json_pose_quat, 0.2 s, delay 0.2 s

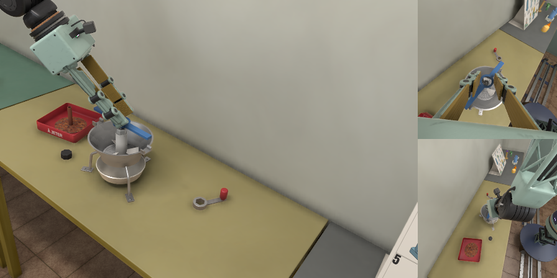R 651 160 204, 34 -53 -78, -84 -54 0, 43. Camera 71 -469 714, 71 44 -55, 59 -80 12
{"arm": {"position": [0.651, 0.160, 0.204], "rotation": [0.161, 0.827, -0.453, 0.292], "gripper": 0.043}}

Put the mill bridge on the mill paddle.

{"arm": {"position": [0.651, 0.161, 0.186], "rotation": [0.164, 0.827, -0.451, 0.294], "gripper": 0.033}}
